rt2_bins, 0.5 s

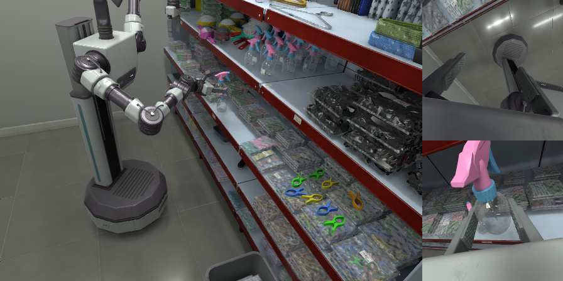R 581 181 952, 64 70 -30, 74 -68 1, 58. L 251 349 1166, 0 0 -100, 0 -100 0, 104. Camera 879 -1138 1592, -20 78 -59, 96 28 4

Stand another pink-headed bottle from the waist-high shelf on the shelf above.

0 112 132 225 128 129 134 124 128 128 128 128 128 128 0
